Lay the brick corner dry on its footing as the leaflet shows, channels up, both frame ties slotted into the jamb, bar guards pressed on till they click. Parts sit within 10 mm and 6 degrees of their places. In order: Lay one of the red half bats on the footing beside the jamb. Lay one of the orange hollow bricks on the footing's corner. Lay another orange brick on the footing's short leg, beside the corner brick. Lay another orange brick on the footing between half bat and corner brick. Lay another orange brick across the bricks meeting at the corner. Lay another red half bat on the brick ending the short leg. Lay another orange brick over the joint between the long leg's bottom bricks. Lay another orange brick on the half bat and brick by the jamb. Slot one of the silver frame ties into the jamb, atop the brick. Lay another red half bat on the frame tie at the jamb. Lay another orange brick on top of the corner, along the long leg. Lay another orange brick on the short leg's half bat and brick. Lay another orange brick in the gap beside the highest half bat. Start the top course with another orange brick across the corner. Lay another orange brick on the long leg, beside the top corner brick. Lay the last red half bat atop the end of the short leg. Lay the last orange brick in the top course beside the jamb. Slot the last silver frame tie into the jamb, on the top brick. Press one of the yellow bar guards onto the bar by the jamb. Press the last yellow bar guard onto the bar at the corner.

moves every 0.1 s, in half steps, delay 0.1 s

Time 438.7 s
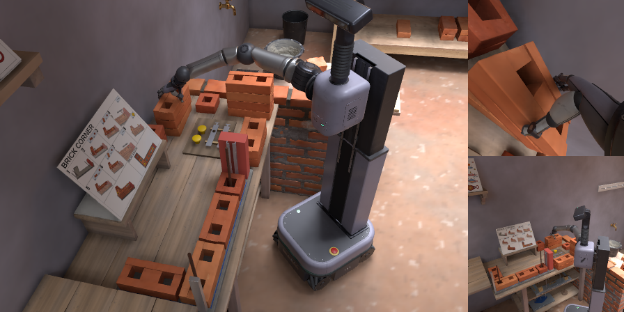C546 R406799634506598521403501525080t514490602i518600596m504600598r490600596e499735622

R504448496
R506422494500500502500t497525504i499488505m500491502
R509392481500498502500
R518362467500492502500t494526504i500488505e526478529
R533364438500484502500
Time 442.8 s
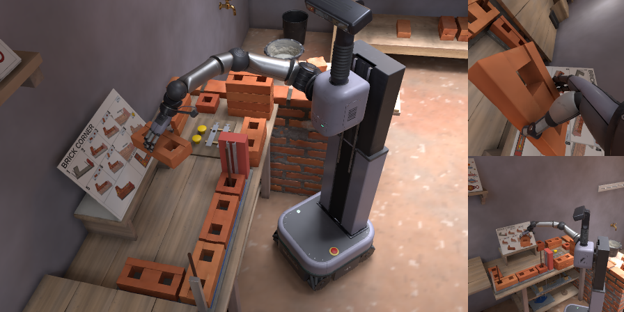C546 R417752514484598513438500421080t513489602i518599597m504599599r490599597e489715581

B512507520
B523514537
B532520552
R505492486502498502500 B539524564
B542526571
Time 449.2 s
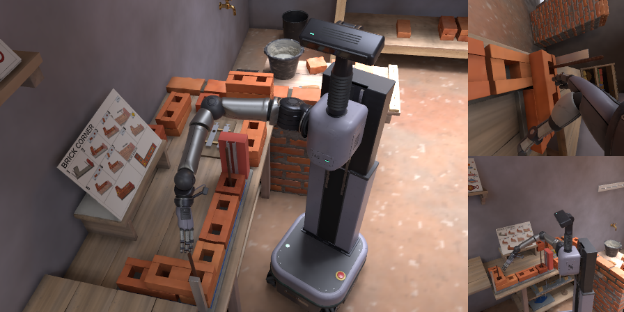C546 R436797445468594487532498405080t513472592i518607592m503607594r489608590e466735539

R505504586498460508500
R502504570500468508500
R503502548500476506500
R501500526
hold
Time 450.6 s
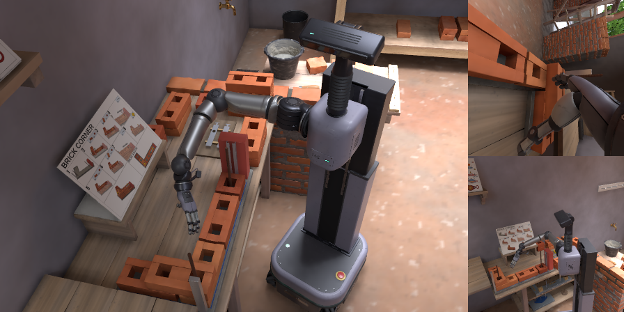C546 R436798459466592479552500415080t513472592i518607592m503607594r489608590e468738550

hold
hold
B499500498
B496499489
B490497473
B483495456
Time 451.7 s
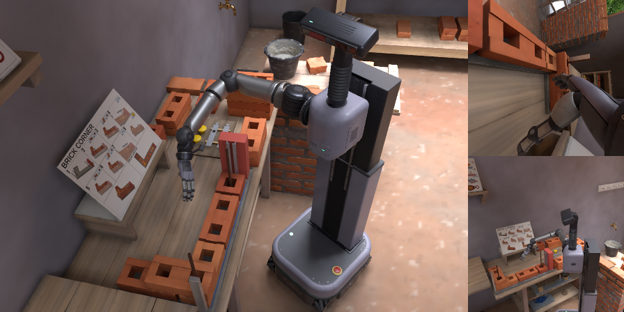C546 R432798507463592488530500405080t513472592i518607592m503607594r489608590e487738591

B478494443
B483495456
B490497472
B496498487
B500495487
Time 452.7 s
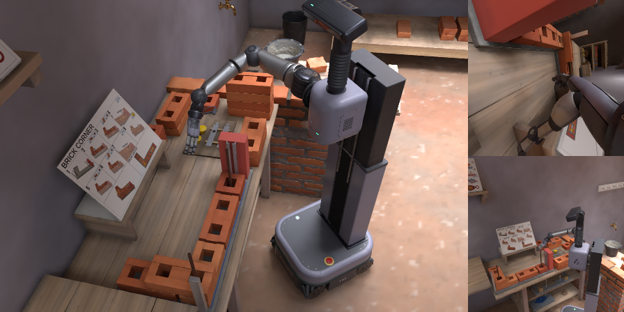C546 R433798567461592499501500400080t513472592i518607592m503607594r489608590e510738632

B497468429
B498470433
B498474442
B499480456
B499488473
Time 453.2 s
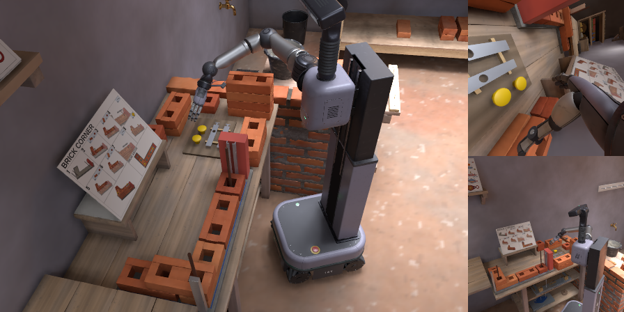C546 R439798616462592508478500402080t513472592i518607592m503607594r489608590e527738660

hold
hold
hold
hold
hold
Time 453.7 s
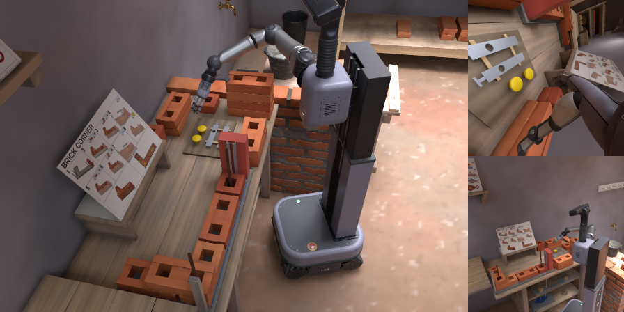C546 R440798622462592510475500403080t513472592i518607592m503607594r489608590e528738662

hold
hold
R500478500
R496464508
R480466535
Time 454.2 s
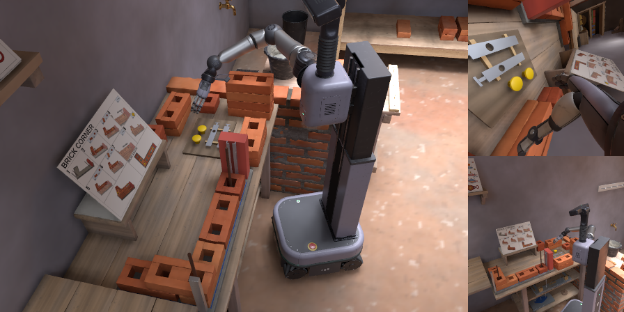C546 R440797622462592510475500403080t513472592i518607592m503607594r489608590e529737662

R464486566
R449510591
R446530605
R454542609
R472552612
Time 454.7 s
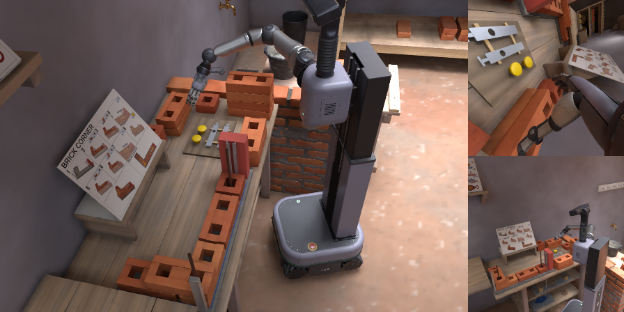C546 R432797637462592509475500403080t513472592i518607592m503607594r489608590e523738659

R500560608
R528566601
R557566583
R578560564
R578548542
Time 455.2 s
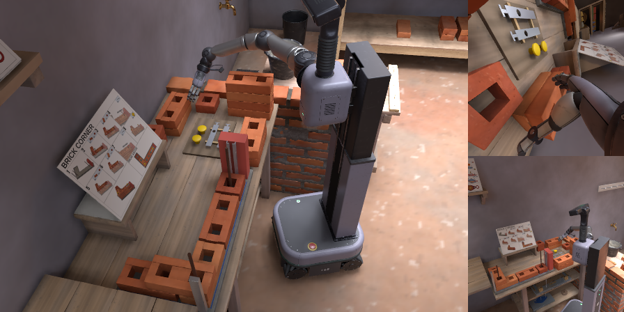C546 R435810657462592509475500403080t513472592i518607592m503607594r489608590e523743659

R568536526500498500500
R543522514
hold
hold
hold
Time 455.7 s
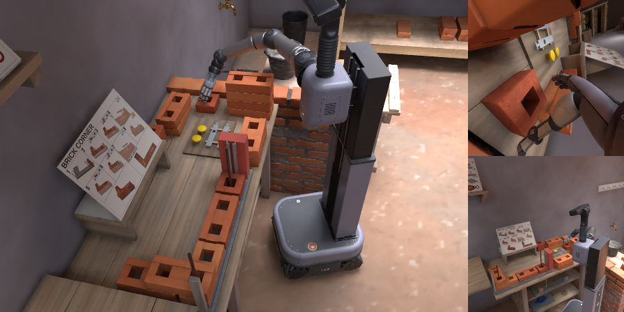C546 R445816662462592509476500403080t513472592i518607592m503607594r489608590e529743662

hold
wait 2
R500518498
R500538500502498500500
R500554500
R500556500
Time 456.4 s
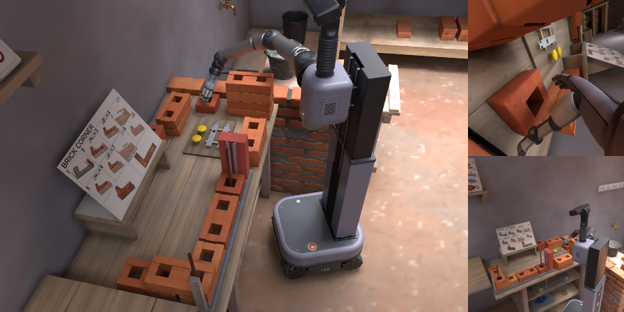C546 R445820662462592509477500403080t513472592i518607592m503607594r489608590e527745661

R502540500
R502522498
hold
hold
hold
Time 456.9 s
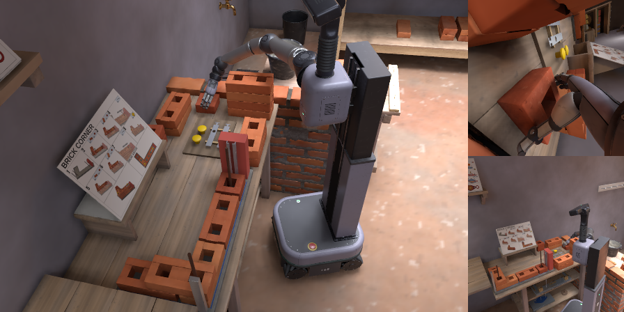C546 R445826662462592509477500403080t513472592i518607592m503607594r489608590e525747659

Rt500503503i500496503m500496503r500495504
Rt500504504i500495504m500495504r500494504
Rm500495504r500494504
Rt500503502i500501499m500495504r500494504
Rm500495503r500495503
Rt500502501m500494503r500495503
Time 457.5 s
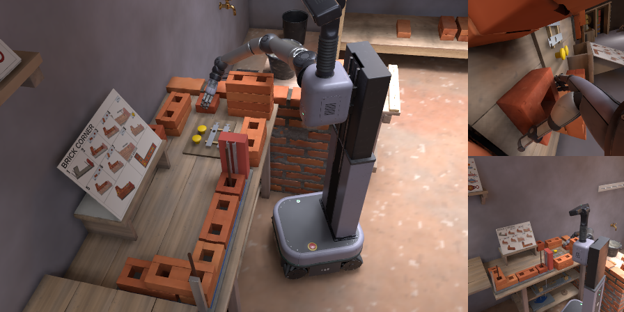C546 R445826662462592509477500403080t513477596i518606593m503601599r489600596e525747659

Rt500503502m500499500r501500500
Rt500504502r500501499
Rt500503502r500501499
Rt500503502
Rt500503502
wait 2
Rt500503501i500498501m500497501
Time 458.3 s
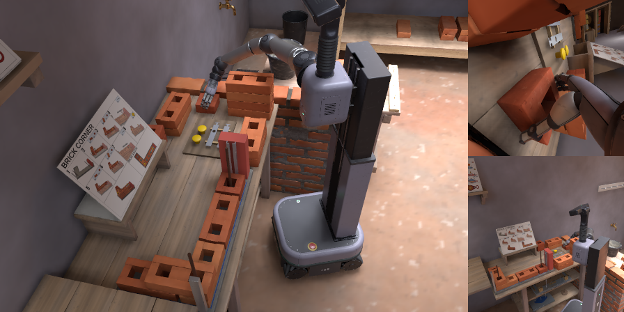C546 R445826662462592509477500403080t512483600i518606593m503601599r489602595e525747659

Rt501515504i500492504m500493502r500497501
Rt502528506i500485507m500489503r500495502
Rt502530505i500485507m500487503r500494502
R500498500m500487503r500494503
R500498498t501526504m500486503
R500494498i500487505r501494503
R500492498r501492503
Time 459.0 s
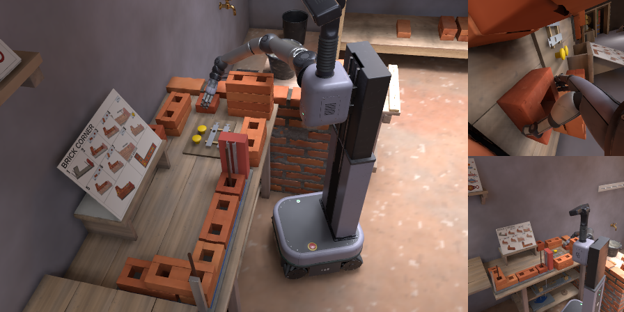C546 R445825662462592509477500403080t513491602i517601595m503600599r489600596e525747659

R500488498
R500486500
R502480500500500500500t498525504
R502470498t496525503
R502452496
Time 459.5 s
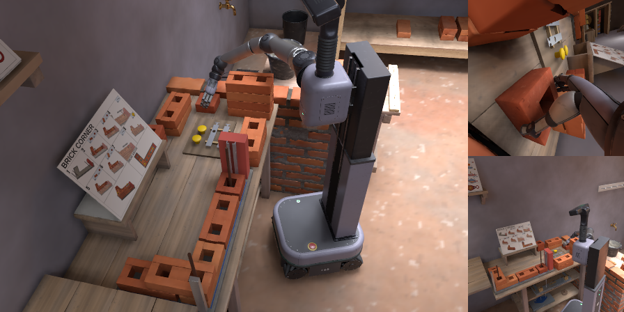C546 R445824662462592509477500403080t516489602i518600596m504599600r490598597e525746660

R502432496t495526503i500490504
R497398486
R491376474
R477368449
R464380426t495526503m500488502
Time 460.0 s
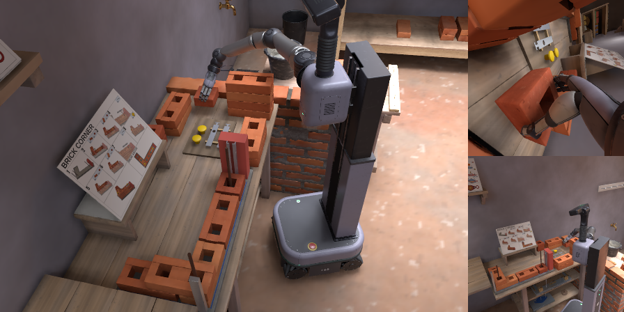C546 R444809660462592509477500403080t514489602i518599596m504599600r490598597e531740663

R451400403
R442418387500502500500
R437432379e451486477
R439436373e444488471
R441440371
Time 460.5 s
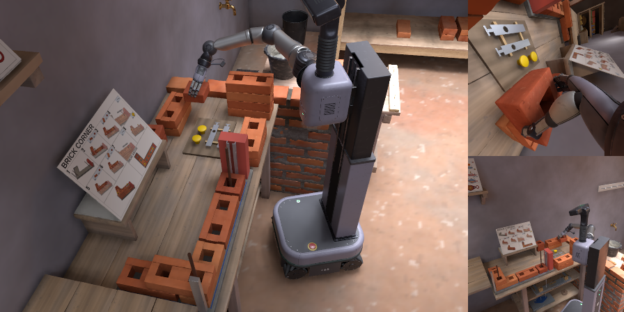C546 R433791641463592510476501403080t513489601i518599596m504598600r490599597e524737660

R445438371
R449438369
R455436366
R461436366
R467438364i500492504
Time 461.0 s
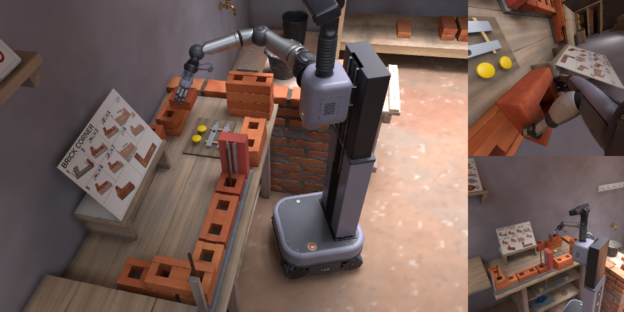C546 R422781615463592510476501403080t513489602i518599596m504598600r490599597e511731650

R471438363500502502500
R474436361
R480438361e452468430
R486436361
R492436360t496526503m500487502r501493503
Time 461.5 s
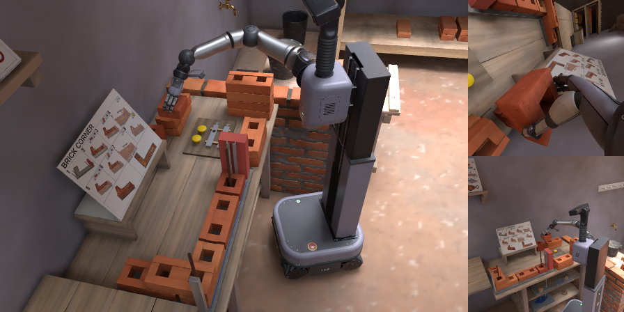C546 R415770588463592510475501403080t513489602i518600596m504599600r490599597e501724637

R496438360
R502438358
R506438357
R512438357
R516440359e483472405
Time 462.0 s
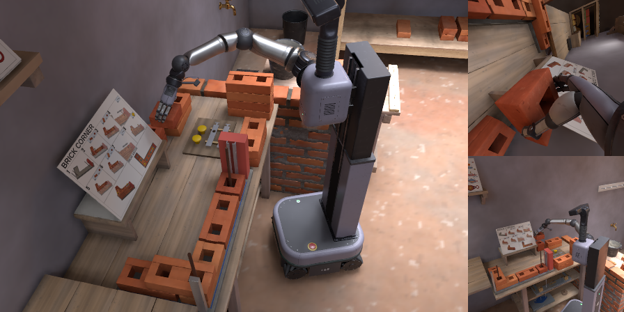C546 R414759561463592510475501403080t513489602i518600596m504598600r490599597e494717619

R520440359e489476400
R522442361500502502500e490480394
R524448360i500493503m500487503r500492503
R523460367
R519490399
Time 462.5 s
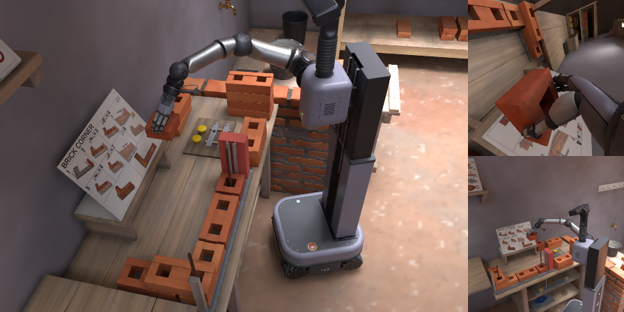C546 R417749533463592511475501403080t513489602i518600596m504598600r490599597e492713598

R513518439
R509528475
hold
R504502500
hold
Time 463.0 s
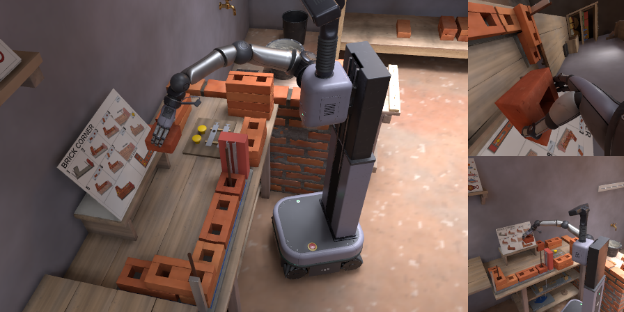C546 R418752523463592511474501403080t513489602i518600596m504598600r490598597e492714592

hold
hold
hold
hold
R506492502t497526503i499494502m500486502r500491503
hold
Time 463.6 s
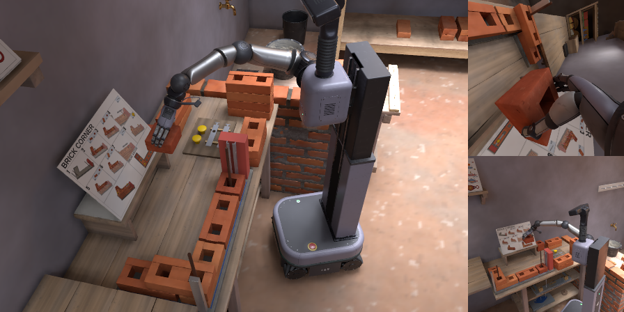C546 R418752523462592511475501403080t513489602i518600596m504598600r490598597e492714592

hold
R506492500
hold
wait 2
B501502500
B503508500
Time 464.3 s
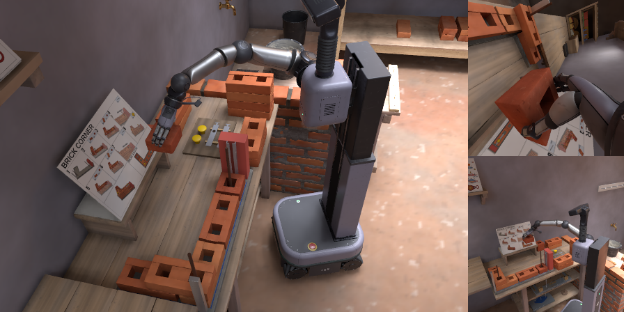C546 R418752523462592511474501403080t513489602i518599596m504598600r490598597e492714592

B507517500
B511527500
B514536500
B517544500
B520551500
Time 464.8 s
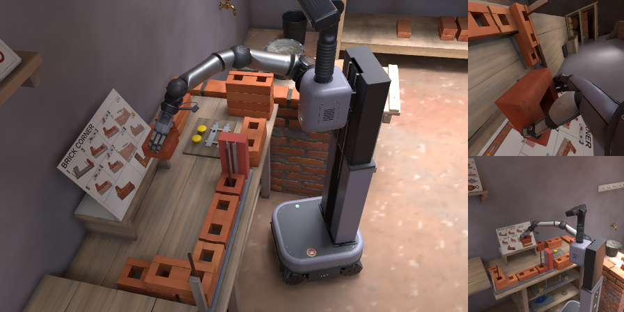C546 R415752510462592511474501403080t513489602i518599596m504598600r490598597e488714577

B523557500
B525562500
B526565500
B526567500
B527567500
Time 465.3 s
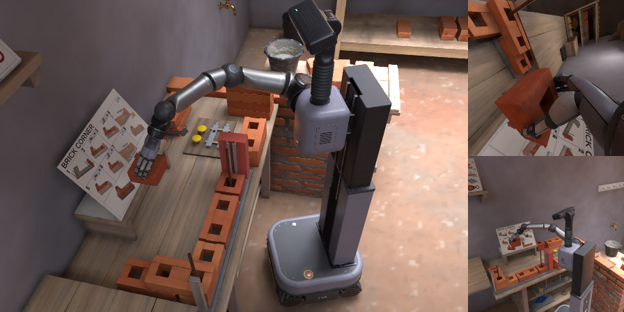C546 R407752478463592511475501403080t513489602i518599596m504598600r490598597e480714544

B527567500
Rt495526503i500495502r501491503 B526564500
B524561500
B522556500
B520551500
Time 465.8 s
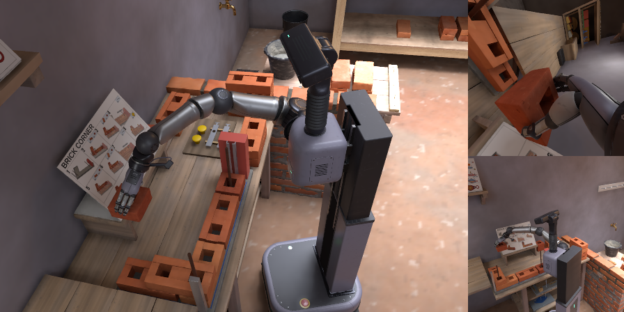C546 R398752443463592511474501403080t513489602i518599596m504598600r490598597e471714510

B517543500
B514535500
B510526500
B507517500
Rt496525503i500496502m500485503 B503508500
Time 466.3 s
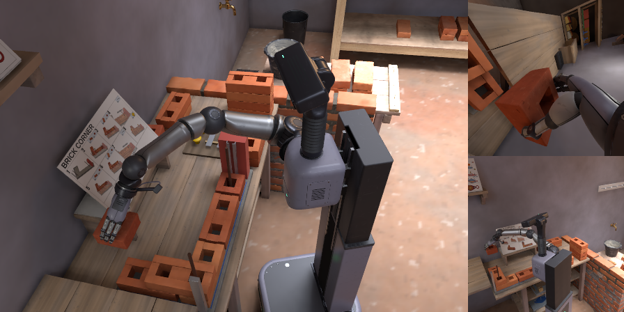C546 R393752423463592511474501403080t513489602i518599596m504598600r490598597e467714493

hold
hold
hold
hold
hold
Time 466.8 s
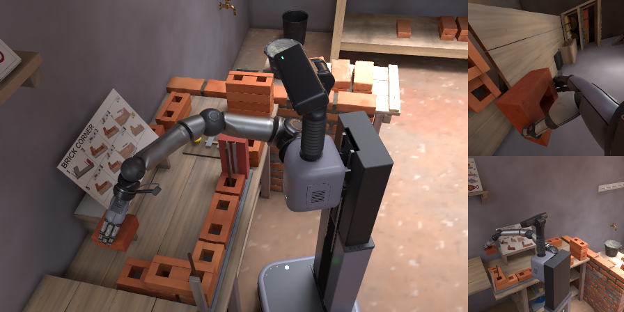C546 R393752423462592511474501403080t513489602i518600596m504598601r490598597e467714492

hold
hold
R508512494496498500500
R511536487494496500500
R509576487494496498500
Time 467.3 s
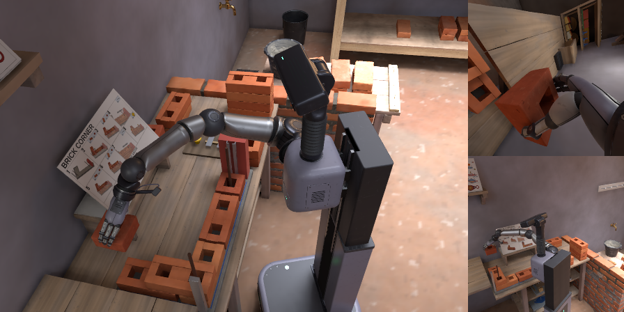C546 R393753422462592510475500403080t513489602i518600596m504598601r490598597e467714493

R508606492
R506630496498498500500
R506640498
R506642500e484570499
R506640500e486576493
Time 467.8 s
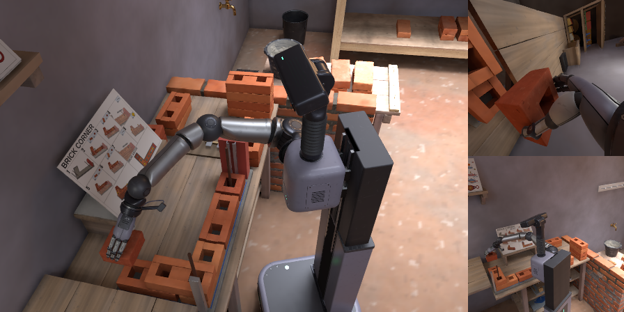C546 R394776420463593507476498403080t513489602i518600596m504598601r490598597e464724493

R506626500r501490504e489570489
R504606500
R504582500
R506560498
R504542500
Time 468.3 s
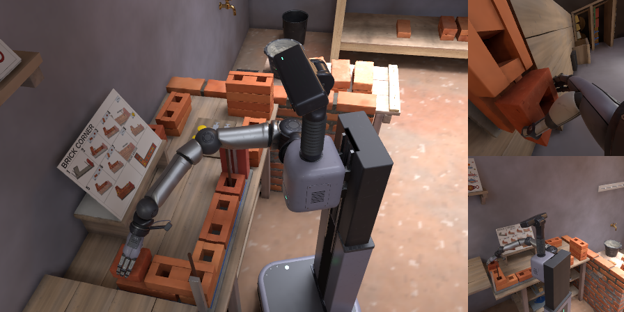C546 R394800420463593507477498403080t513489602i518600596m504598601r490598598e462736491

R504528500
R504514500
hold
hold
hold
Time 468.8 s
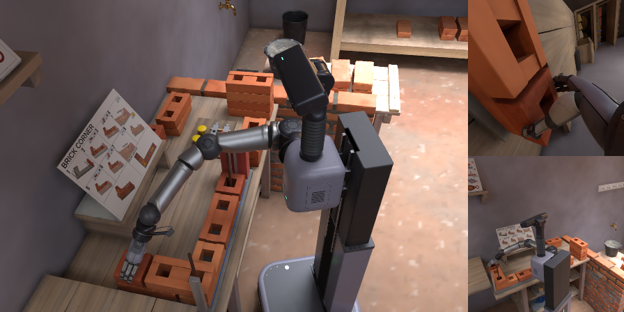C546 R394806420463592507477498403080t513489602i518600596m504598601r490598598e463739490

R502498500t498512503i500498501m500492502r500495502
Rt501500500i500500501m500500501r500499500
Rt500499499i500502499m500501499r500502499
Rt499498499i500503498m500503498r500503498
Rt500497498i500503497m500504496r500504497
Rt501492495i500504497m500508493r500507494
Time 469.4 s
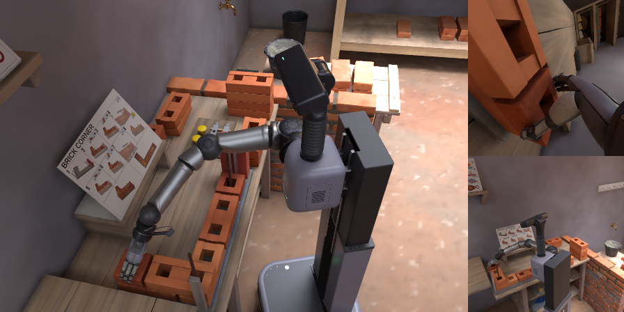C546 R394806421462592507477498403080t513485600i518603594m504601599r490601596e463739490

Rt500488492i500505497r500507495
Rt498490494i500505498m499504497r500505496
Rt499494496i500503499
Rt500498498i500499501
R504492498
R502478498t500499499
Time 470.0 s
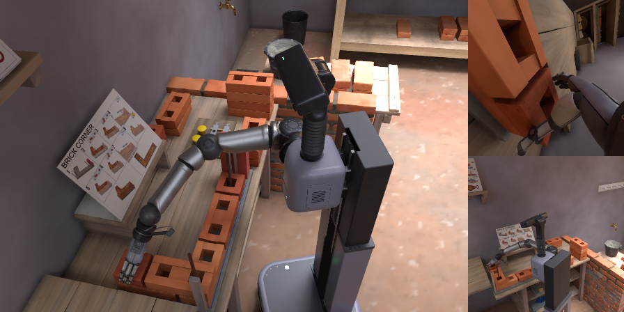C546 R394806421463592507477498403080t513472592i518607592m503608594r490608590e463739490

R502460500
R502442500
R502436500
R502442498
R502458500
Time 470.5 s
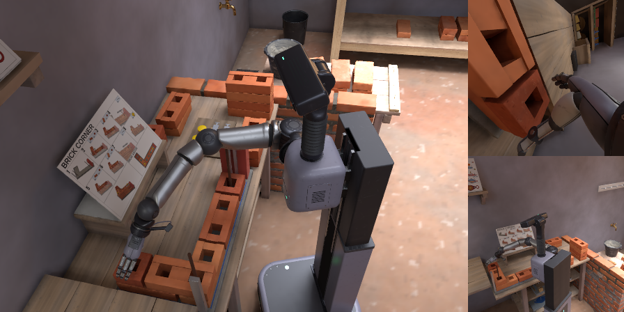C546 R394796420462592507477498403080t512472592i518607592m503608594r490608590e463733492

hold
R502488500
hold
hold
hold
hold
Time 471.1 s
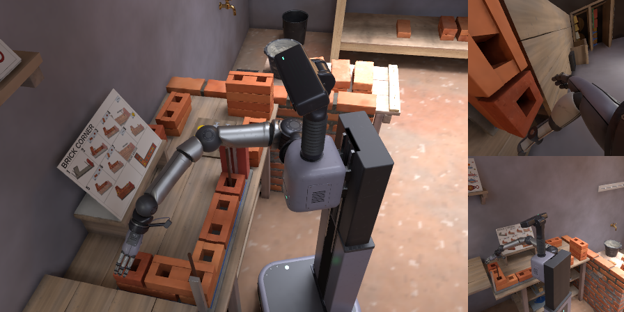C546 R394793421463592507477498403080t512472592i518607592m503608594r490608590e463731492

hold
hold
R502500498
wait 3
B499500499
B493501494
B481503483
B467505470
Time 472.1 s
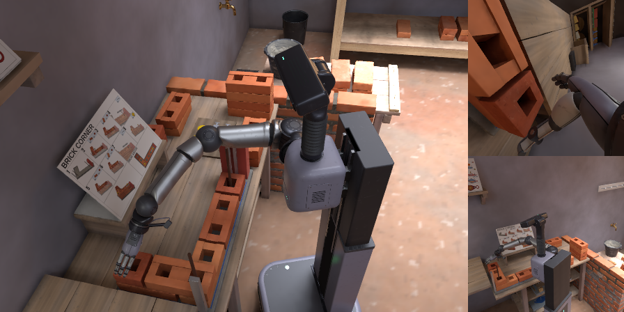C546 R395794422463593507476498403080t512472592i518607592m503608594r490608590e467731494

B454507458
B444509449
B438511444
B436512441
B437511442
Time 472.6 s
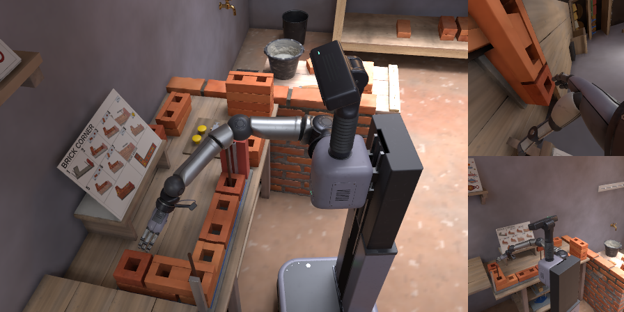C546 R418793448464592513460498408080t512472592i518607592m503608594r490608590e502731507

B441510445
B448509452
B458507462
B471505474
B486502486
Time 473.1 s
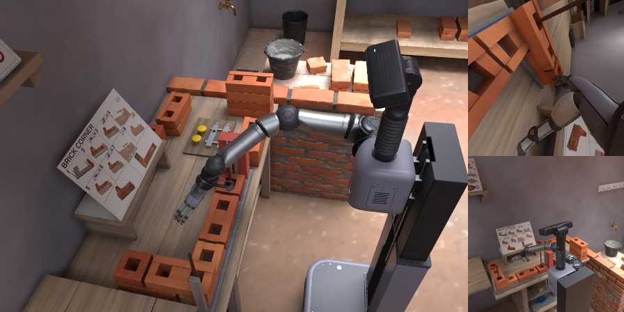C546 R445793468467592519445498417080t512472592i518607592m503608594r490608590e535732513

hold
hold
hold
hold
hold
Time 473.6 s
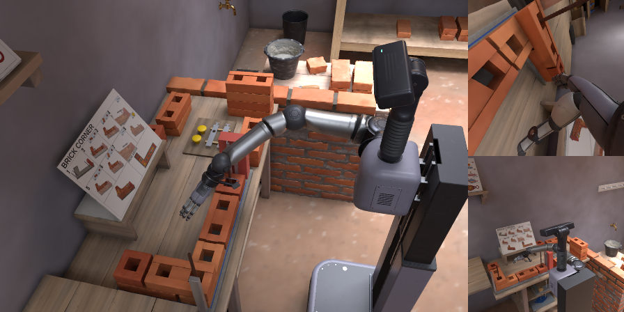C546 R446794471468593520444498417080t512472592i518607592m503608594r490608590e536732513

hold
hold
hold
hold
R502474498
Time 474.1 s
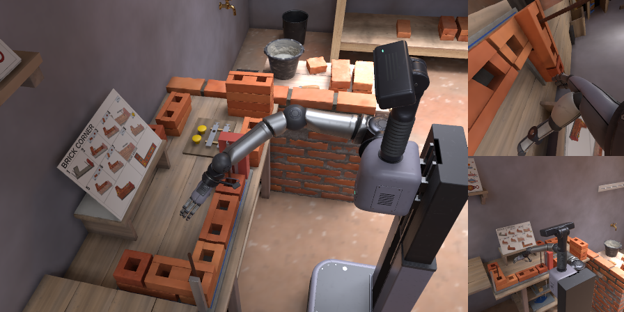C546 R446794470467592520444498417080t512472592i518607592m503608594r490608590e536731513

R502446500
R502408508500502500500
R503384522498506498500
R505380550496514494500
R508394580492520492500
